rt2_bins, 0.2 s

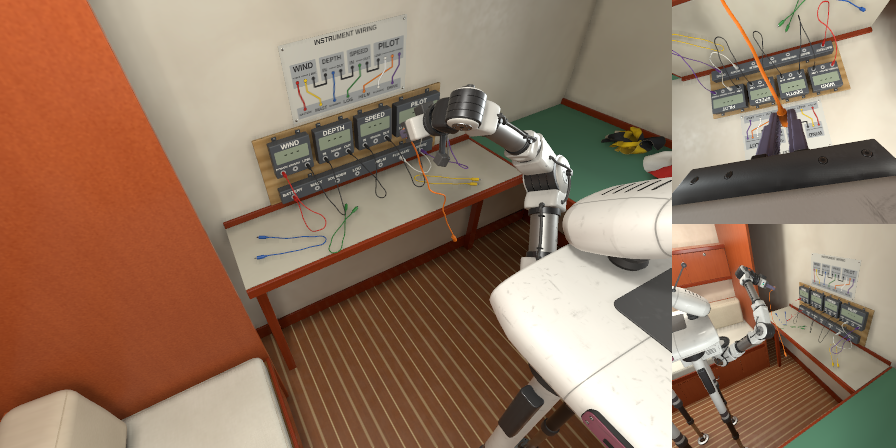R 673 72 1256, 81 1 -58, -1 100 0, 12. Base. Camera 12 524 1705, 69 -24 -68, -42 -90 -11

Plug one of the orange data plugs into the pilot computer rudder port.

0 128 128 141 128 128 128 255 128 128 128
